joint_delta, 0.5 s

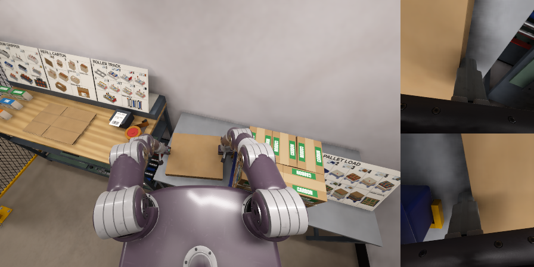R joints -5 104 13 42 -9 22 18, 474 -168 40, 0 -6 -100, 9 99 -6, 0. L joints 11 101 27 29 51 17 -66, 502 226 36, 24 -18 -95, 12 98 -15, 0. Torso joints 921. Base. Head 0 58. Camera 13 1 1082, 53 0 -85, 0 -100 0

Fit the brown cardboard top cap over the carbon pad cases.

R495412542575495471511500 L495392601519540497463500 B500500500 E499500
